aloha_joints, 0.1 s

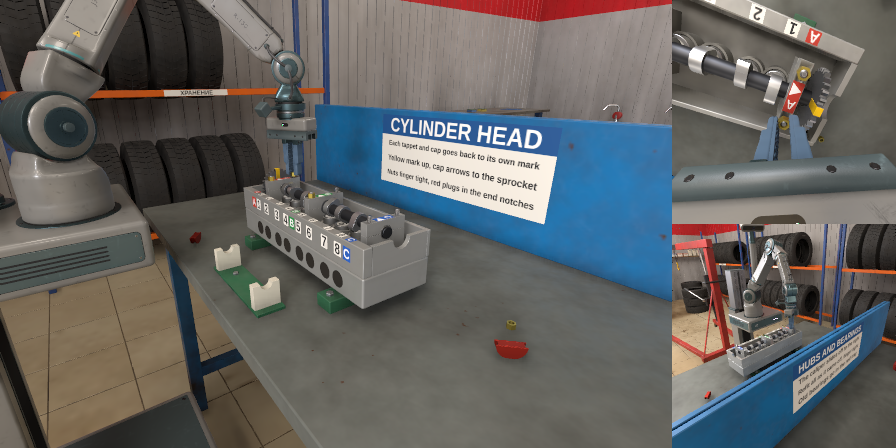R joints -25 29 -38 114 26 45 127, 512 -45 968, 1 0 -100, -42 91 0, 12. Torso joints 545. Base. Camera 78 -841 1156, 54 77 -34, 82 -57 -1
[-0.434, 0.506, -0.666, 1.989, 0.446, 0.782, 2.219, 0.11, 0.545, 0.000, 0.000, 0.000]

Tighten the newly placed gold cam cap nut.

[-0.433, 0.509, -0.664, 1.990, 0.449, 0.778, 2.220, 0.00, 0.544, 0.000, 0.000, 0.000]
